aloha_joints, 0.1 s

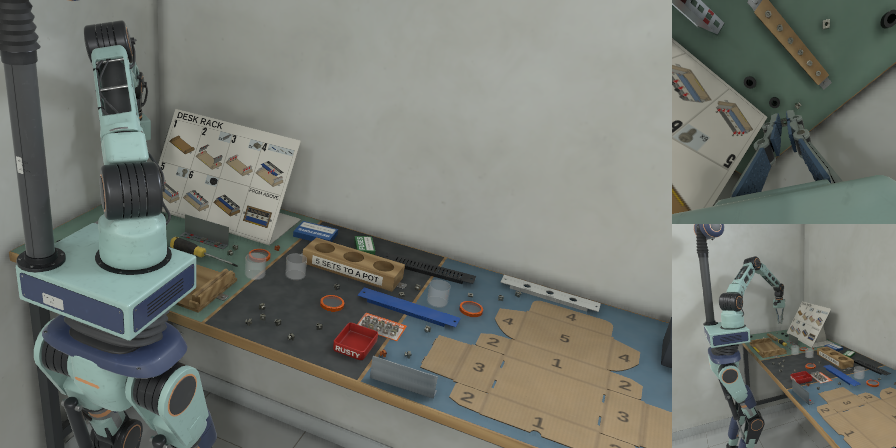R joints -47 49 -14 78 15 51 -30, 508 387 115, 4 6 -100, -85 52 -1, 11. Torso joints 425. Base. Camera -980 -825 962, 83 32 -45, 40 -91 9
[-0.824, 0.860, -0.246, 1.353, 0.264, 0.890, -0.519, 0.08, 0.425, 0.000, 0.000, 0.000]

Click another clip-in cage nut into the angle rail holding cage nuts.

[-0.842, 0.777, -0.327, 1.532, 0.323, 0.813, -0.386, 0.00, 0.424, 0.000, 0.000, 0.000]
